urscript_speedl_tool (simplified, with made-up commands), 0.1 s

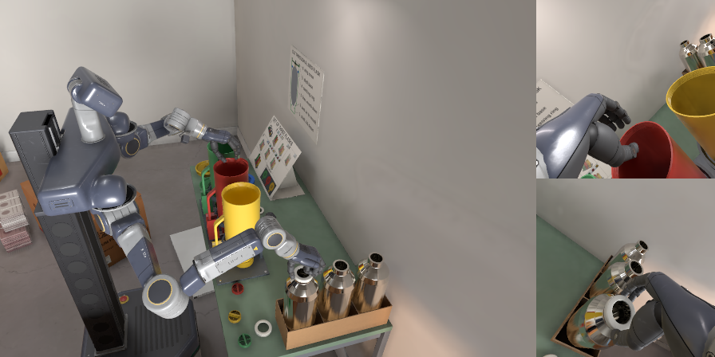R 123 870 754, 0 100 0, 97 0 26, 53, tips 14 12 124, 24 80 125, 6 80 126, -11 43 56, -22 42 51. L -135 748 1214, 37 93 1, -93 37 2, 33, tips 15 -23 124, 21 -71 125, 4 -71 125, -13 -72 122, -27 -73 109. Base. Camera 1779, 1 57 82, 100 -2 0

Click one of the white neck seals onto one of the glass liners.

right: speedl(in_tool([-0.002, -0.005, -0.024, 0.00, 0.00, 0.00]), a=5)
right: rq_move(159)
right: set_thumb([0.000, 0.000, 0.000])
right: set_index([0.000, 0.000, 0.000])
right: set_middle([0.008, -0.007, -0.010])
right: set_ring([0.000, 0.000, -0.020])
right: set_little([0.000, 0.010, -0.010])
left: speedl(in_tool([0.000, 0.000, 0.000, 0.00, 0.00, 0.00]), a=5)
left: rq_move(167)
left: set_thumb([0.000, 0.000, 0.000])
left: set_index([0.000, 0.000, 0.000])
left: set_middle([0.000, 0.000, 0.000])
left: set_ring([0.000, 0.000, 0.000])
left: set_little([0.000, 0.000, 0.000])
set_base([0.000, 0.000, 0.00])
